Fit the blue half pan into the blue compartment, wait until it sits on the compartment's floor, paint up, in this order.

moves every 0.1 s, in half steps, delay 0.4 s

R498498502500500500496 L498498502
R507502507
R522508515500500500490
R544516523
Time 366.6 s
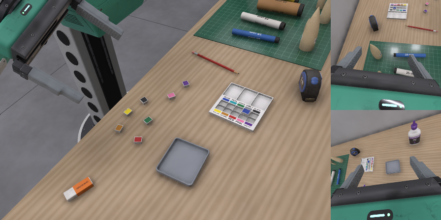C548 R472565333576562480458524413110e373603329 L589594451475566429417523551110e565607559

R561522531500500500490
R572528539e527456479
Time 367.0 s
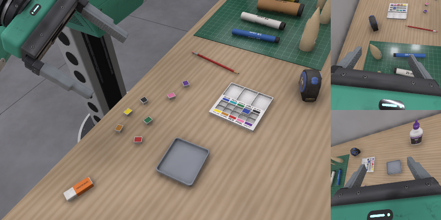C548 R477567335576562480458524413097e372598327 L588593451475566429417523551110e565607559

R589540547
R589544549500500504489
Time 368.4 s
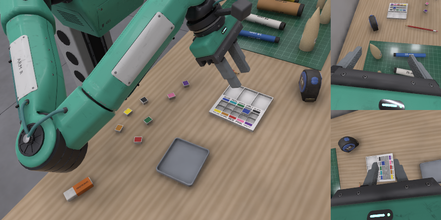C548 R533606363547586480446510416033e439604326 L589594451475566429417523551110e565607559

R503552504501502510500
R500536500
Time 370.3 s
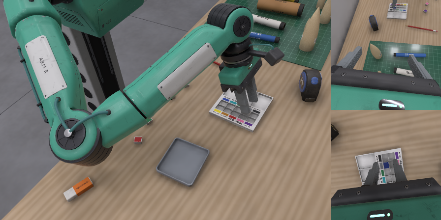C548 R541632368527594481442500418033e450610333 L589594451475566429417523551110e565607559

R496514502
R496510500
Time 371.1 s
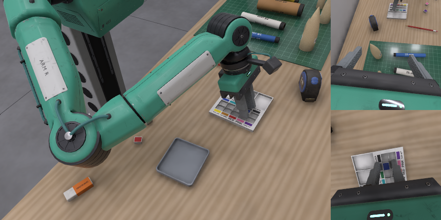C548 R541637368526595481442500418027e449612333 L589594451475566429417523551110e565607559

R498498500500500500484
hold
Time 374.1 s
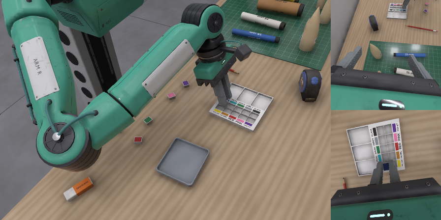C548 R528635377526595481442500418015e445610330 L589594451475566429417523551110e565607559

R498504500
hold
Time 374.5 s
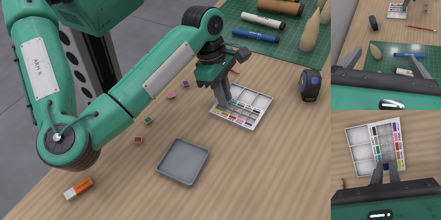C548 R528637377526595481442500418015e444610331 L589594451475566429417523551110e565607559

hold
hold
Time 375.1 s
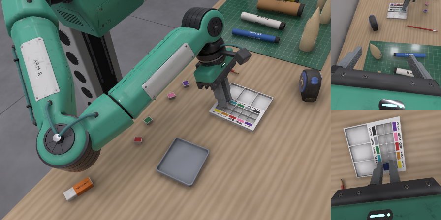C548 R528637377526595481442500418015e444611331 L589594451475566429417523551110e565607559

R498498500500500498509
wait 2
R496498500
R496492500
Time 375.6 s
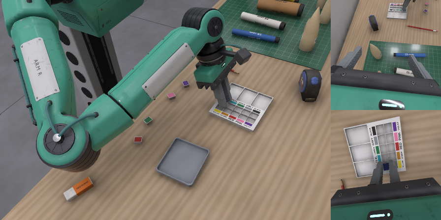C548 R528637377527595481442500418023e444611331 L589594451475566429417523551110e565607559

R498482500500500500518
R498468500
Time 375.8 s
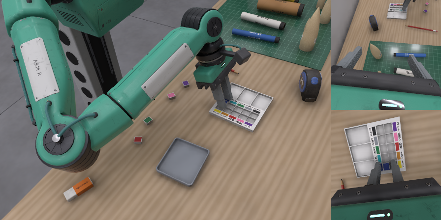C548 R528637377527595481442500418024e444611331 L589594451475566429417523551110e565607559

R496454502500498500540e511462489
R487438505500496500500e509430479
R481426506500494500539e501416472
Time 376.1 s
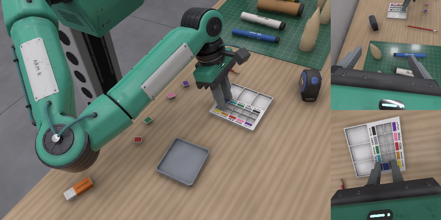C548 R528637377527595481442500418024e444611330 L589594451475566429417523551110e565607559

R471426509500492500500e497422477
R463432510502492500518e490426481
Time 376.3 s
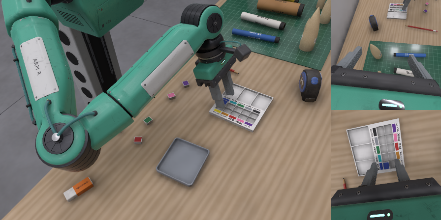C548 R528633377527595481442500418052e445607329 L589594451475566429417523551110e565607559

R460442511502492500500e486442484
R462456512502494500500e485454488
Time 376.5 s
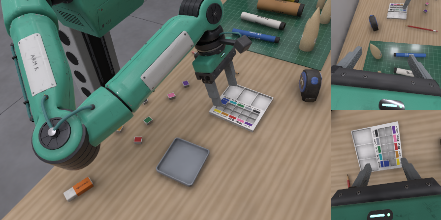C548 R527628378527594482443500418072e445602328 L589594451475566429417523551110e565607559

R471470509500496502500e489462491
R479480506e493470493
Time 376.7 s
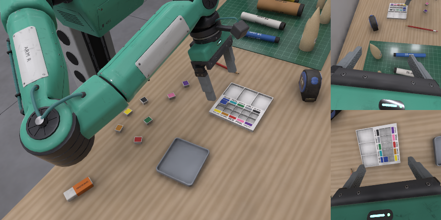C548 R523619379528594482446500416109e444590324 L589594451475566429417523551110e565607559

R488490503
R494496501
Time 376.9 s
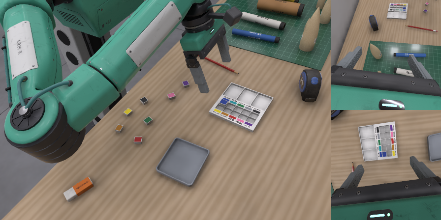C548 R519613380528595484449501414110e442585323 L589594451475566429417523551110e565607559

hold
hold
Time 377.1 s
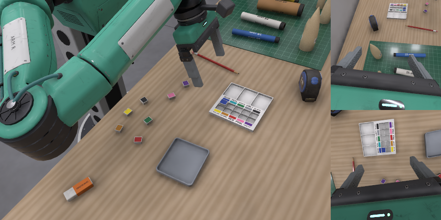C548 R517611381528595484450500414110e442582322 L589594451475566429417523551110e565607559

hold
hold
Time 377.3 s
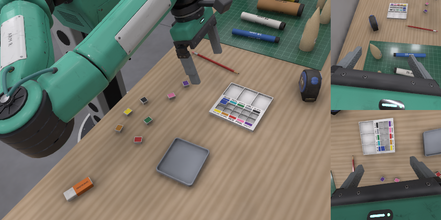C548 R516610381528595484450500414110e441581322 L589594451475566429417523551110e565607559

hold
hold
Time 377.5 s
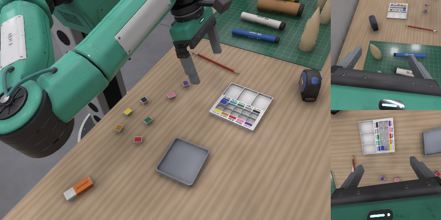C548 R516610381528595484450500414110e441581322 L589594451475566429417523551110e565607559

hold
hold
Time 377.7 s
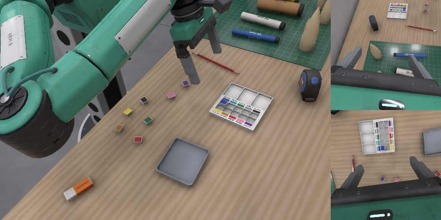C548 R516610381528595484450500414110e441581322 L589594451475566429417523551110e565607559

hold
hold
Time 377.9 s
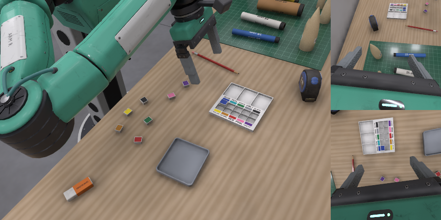C548 R516610381528595484450500414110e442581322 L589594451475566429417523551110e565607559

hold
hold
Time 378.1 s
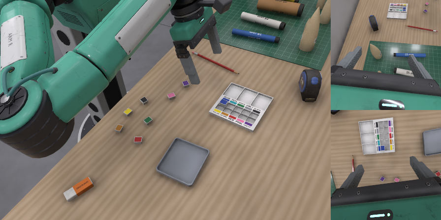C548 R516610381528595484450500414110e442581322 L589594451475566429417523551110e565607559

hold
hold
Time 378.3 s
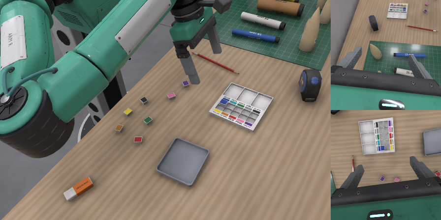C548 R516610381528595484450500414110e442581322 L589594451475566429417523551110e565607559

hold
hold
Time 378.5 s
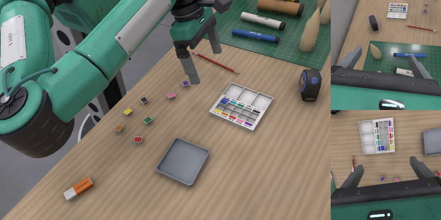C548 R516610381528595484450500414110e442581322 L589594451475566429417523551110e565607559

hold
hold
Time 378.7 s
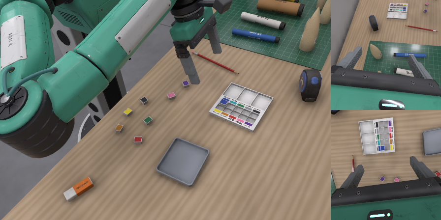C548 R516610381528595484450500414110e442581322 L589594451475566429417523551110e565607559

done
